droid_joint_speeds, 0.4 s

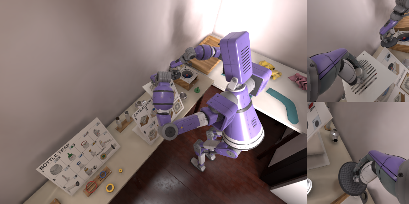R joints 107 28 -75 97 69 -67 23, 553 18 1028, 1 0 -100, 71 70 1, 8, tips 15 34 124, 24 57 125, 6 56 125, -10 42 56. L joints 109 75 -46 115 91 -90 22, 445 300 1184, 0 0 -100, -95 30 0, 24, tips 16 -25 124, 23 -64 126, 6 -65 125, -10 -43 56. Torso joints 437. Base. Camera -111 815 2097, 43 -37 -82, -67 -74 -2

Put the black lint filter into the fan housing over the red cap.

[-0.17, 0.71, 0.12, 0.45, 0.22, 0.09, -0.30, 1.00, 0.000, 0.000, 0.000, 0.000, 0.000, 0.000, 0.000, 0.000, 0.000, 0.000, 0.000, 0.000, 0.00, 0.00, 0.00, 0.00, 0.00, 0.00, 0.00, 0.90, 0.000, 0.000, 0.000, 0.000, 0.000, 0.000, 0.000, 0.000, 0.000, 0.000, 0.000, 0.000, 0.000, 0.000, 0.000, 0.000]
